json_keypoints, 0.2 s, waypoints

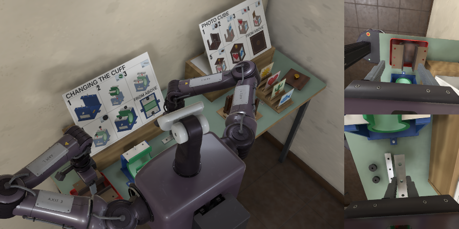R 449 -261 124, 0 0 -100, 100 5 0, 22. L 377 197 262, 0 0 -100, 100 5 0, 80. Base. Camera -400 411 1572, 50 -39 -77, -59 -80 2
{"right": {"points": [448.2, -261.1, 244.5, 428.0, -262.1, 124.4, 469.5, -260.0, 124.6]}, "left": {"points": [376.7, 197.0, 382.0, 426.4, 199.3, 261.9, 326.6, 194.6, 262.1]}, "base": [0.0, 0.0, 0.000]}

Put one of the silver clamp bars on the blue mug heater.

{"right": {"points": [454.2, -236.3, 276.8, 438.1, -237.2, 156.7, 471.1, -235.8, 156.8]}, "left": {"points": [376.5, 196.8, 381.4, 426.8, 199.9, 261.6, 327.0, 194.5, 261.2]}}
